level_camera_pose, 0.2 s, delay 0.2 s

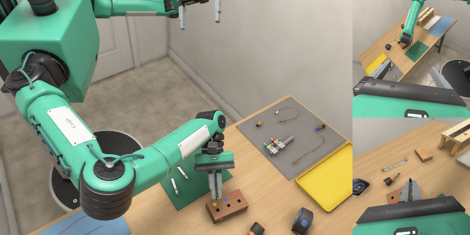R 111 727 326, 7 61 -79, -100 -1 -10, 7. L 71 442 776, 2 65 -76, -87 39 31, 110. Camera 842, -1 76 65, 100 1 0
R528682332507561421400499490007 L518610444502565424413539531110

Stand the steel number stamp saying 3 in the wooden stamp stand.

R529685331527540412404499471000
